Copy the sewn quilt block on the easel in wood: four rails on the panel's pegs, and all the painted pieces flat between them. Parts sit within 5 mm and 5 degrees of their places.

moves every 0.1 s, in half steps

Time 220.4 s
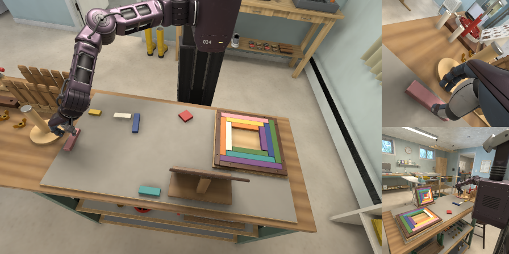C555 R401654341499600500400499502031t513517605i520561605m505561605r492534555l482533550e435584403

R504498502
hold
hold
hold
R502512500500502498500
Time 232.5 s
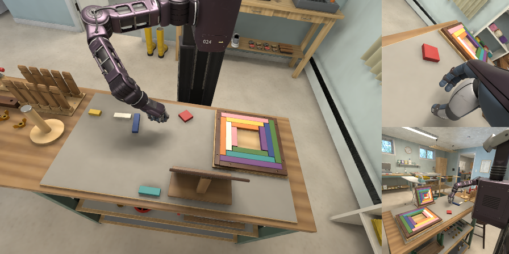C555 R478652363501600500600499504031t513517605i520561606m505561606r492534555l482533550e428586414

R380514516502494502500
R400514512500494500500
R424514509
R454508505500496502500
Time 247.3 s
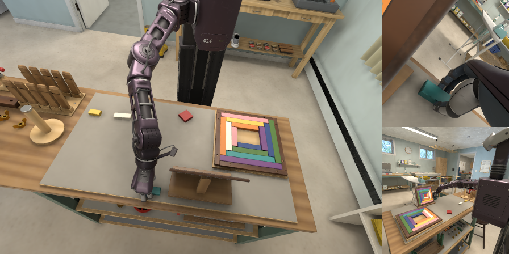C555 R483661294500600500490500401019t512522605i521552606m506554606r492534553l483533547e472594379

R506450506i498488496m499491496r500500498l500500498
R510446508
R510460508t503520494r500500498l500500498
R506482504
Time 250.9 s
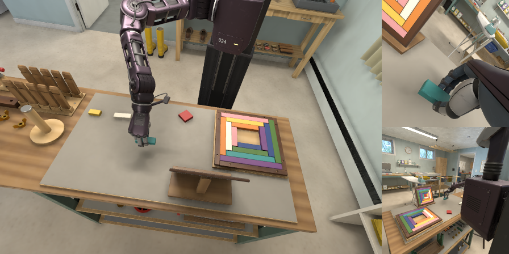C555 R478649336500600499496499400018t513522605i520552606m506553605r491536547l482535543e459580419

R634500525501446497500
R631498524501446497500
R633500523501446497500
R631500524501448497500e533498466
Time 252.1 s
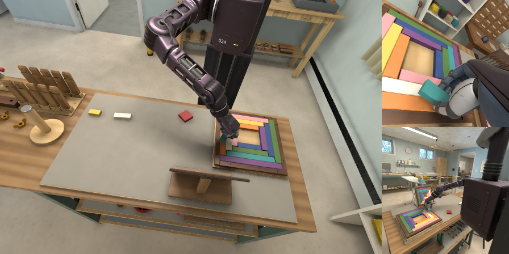C555 R555650350501600503586500450018t513522605i520552606m506553605r491536547l482535543e485585399

R624512523500452500500
R613514522499456498500
R589512517500464500500
R565510513500474500500
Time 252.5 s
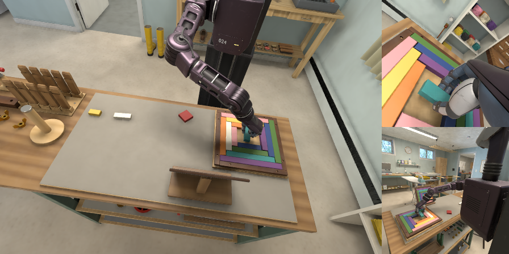C555 R577652354501600503598500478018t513522605i520552606m506553605r491536547l482535543e501593393

R534504507500486500500
R512502503
hold
hold
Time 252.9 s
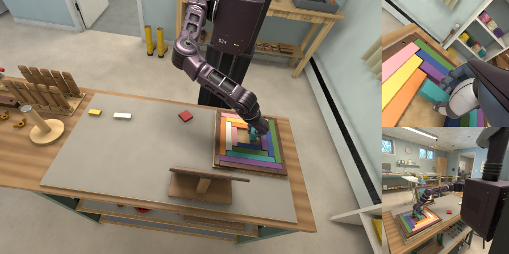C555 R581653354500600503599500484018t513522605i520552606m506553605r491536547l482535543e505595392

hold
hold
R497504499
R495510498498498501500e497516503
R496518500e498528505
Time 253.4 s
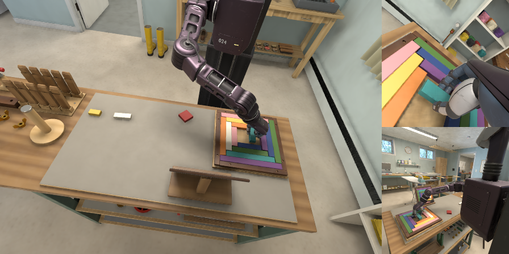C555 R580654354500600503599500484018t513522605i520552606m506553605r491536547l482535543e505596393

R498524501e501532506
R501524502e502528505
R503518501t502515496i499490497m499495498e502522505
Rt501505499i500497499m500498499
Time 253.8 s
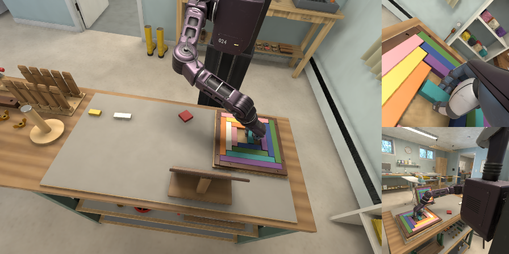C555 R580658354500600503599500485019t513522605i520552606m506553606r491536547l482535543e505602394

Rt500499500i500501500m500501500
R501500502t500497500i499503500m500503500
Rt500495500i500505500m500505500
Rt500494499i500510499m500508499r500499503l500498502
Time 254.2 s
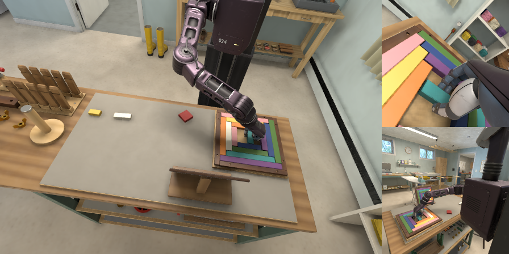C555 R580659354500600503599500485025t512518605i520555606m506556606r491536547l482535543e506602394

Rt500497500i500508500m500506500l500499502
Rt500501500i499504500r500498506l500499504
R501498502498500496500t500502500r500499503l500499502
R498496501495498485500l501498503
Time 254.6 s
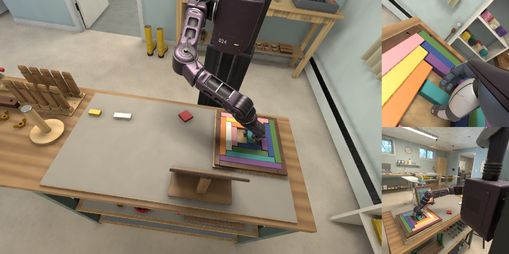C555 R580659354501600502599500485033t512516605i520562606m506562606r491534552l481534546e505602394

R498494501493496470500r500500502l501499503
R501494502491494460500l501500503
R507494501491494460500
R518496501494496468500r500500502
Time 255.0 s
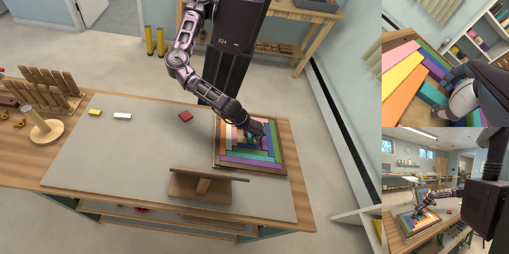C555 R581657354524597497597476489032t512517604i519561606m506562606r491534554l482533549e499611398

R528498498496500477500l500500501
R534498498499500487500
R531498497
R523500498
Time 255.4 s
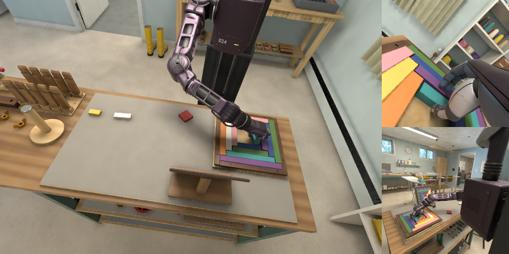C555 R587657353534594496593466490032t512517604i519561606m506562606r491534555l482533550e502616400

R513500501
R505500502
hold
R503500501
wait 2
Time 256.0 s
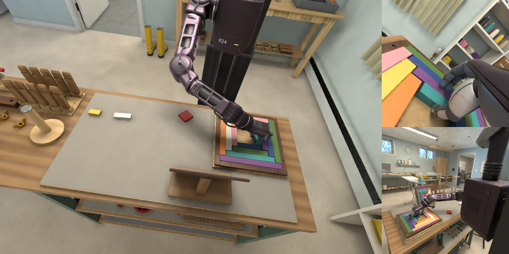C555 R588657353534594496593466490033t512516604i519561606m506562606r491534555l482533550e504616399

R496500502
R490498502t501501501
R490490502501500506500
R496478502501500513500t500501500
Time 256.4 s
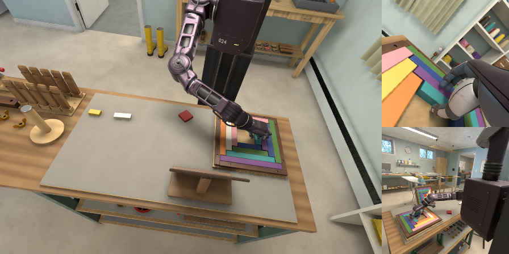C555 R586656353532595496594468490032t513517605i519561606m506562606r491534555l482533550e502616399

R505462502503500527500e511432471
R505454502503502536500m500499500e518410466
R478464505502510530500e487424480
R441482509502518514500e444452501
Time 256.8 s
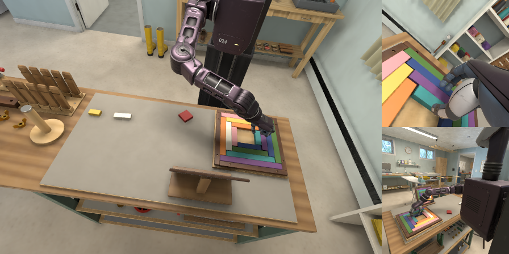C555 R584649353513599497598487485031t513518604i519561606m506561606r491534555l482533550e503602394

R399492515502528505500e402468522
R377494518502536504500
R367496520502540505500
R369498521502540505500
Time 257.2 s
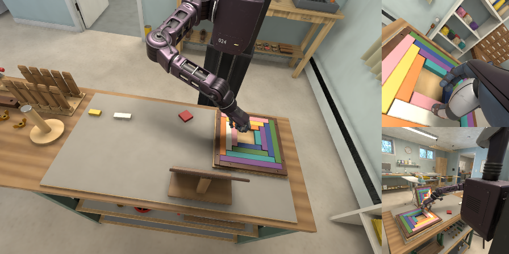C555 R559648357509599496592490462031t513518604i519561606m506561606r491534555l482533550e482595401

R369502521502540505500
R368502520502538505500e410480569
R367504520504538505500e417480574
R368502518504540505500
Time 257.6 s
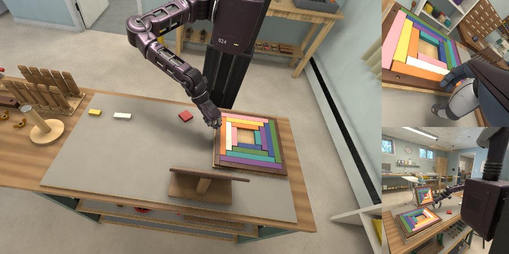C555 R532649361506600495579493439031t513518604i519561606m506561606r491534555l482533550e463591415

R370504519505540506500
R370504519505540506500
R368504520506538504500
R368504520506538504500
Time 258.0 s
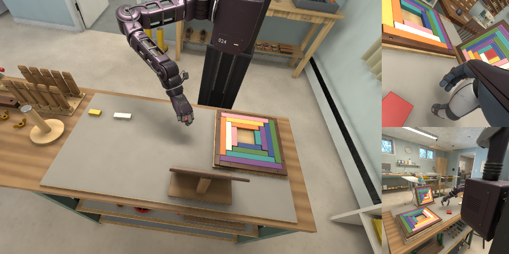C555 R506650364502600498559497420031t513518604i519561606m506561606r491534555l482533550e451590431

R366504519503540503500e465490577
R368506518503540503500e470490575
R368506518503540501500e476494572
R368506518501540502500e481496565
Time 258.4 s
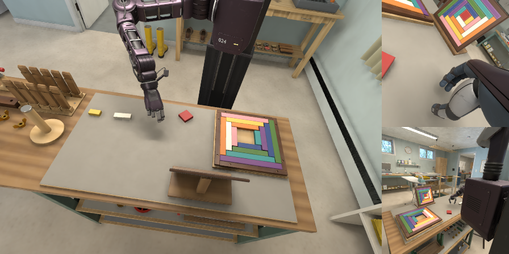C555 R479651368501600500535499406031t513518604i519561606m506561606r491534555l482533550e445589446

R368506518501540502500
R370508519501538502500
R377510518501536502500
R387512518500534500500
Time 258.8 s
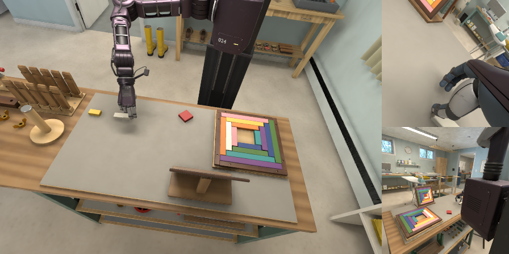C555 R453653371500600500510500401031t513518604i519561606m506561606r491534555l482533550e442589457

R409510512498528501500
R436508509499520503500
R467504504501510502500
hold
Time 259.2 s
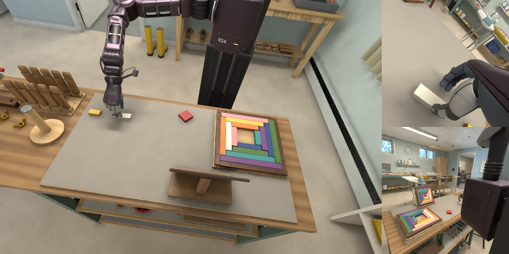C555 R442655373500600500498500400031t513518604i519561606m506561606r491534555l482533550e442589459

hold
hold
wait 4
R506512499
R508526499
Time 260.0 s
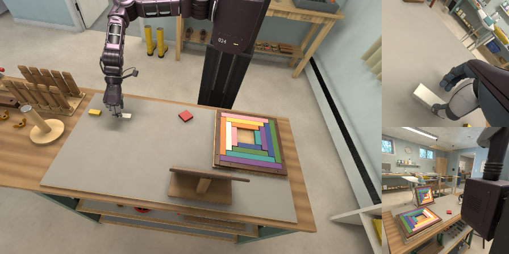C555 R442655373500600500498500400031t513518604i519561606m506561606r491534555l482533550e442590459

R507534501
R503530501
R503522501
R503514501e500496491
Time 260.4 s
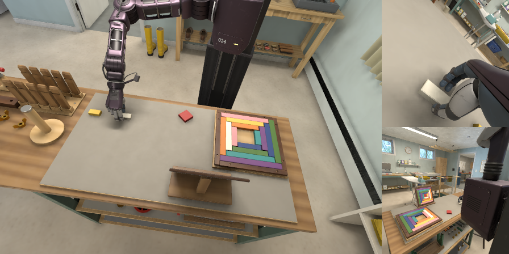C555 R442661373500600500498500400031t513518604i519561606m506561606r491534555l482533550e443592458

Re500498496
hold
R503500501
Rt500505500i500494500m500494500
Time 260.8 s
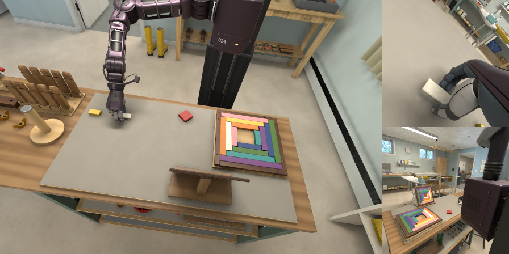C555 R442662373500600500498500400031t513518604i519561606m506561606r491534555l482533550e443591457

hold
Ri500493500m500494500
Rt500504500i500493500m500494500
Rt500499500i500493500m500499500
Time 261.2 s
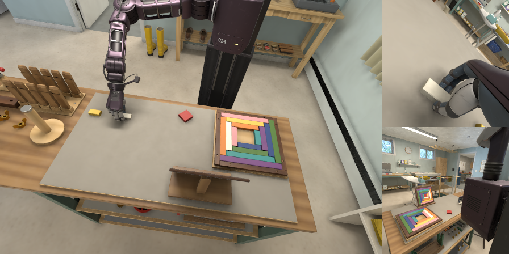C555 R442662373500600500498500400022t513521605i520555606m506555606r491534555l482533550e443591457

Rt501507498i500496498m500497498
Rt501514496i499495497m499495497r500500498l500500498
Rt502521494i499494497m499492497l501500498
R503496501i499492497m499492497r500500498
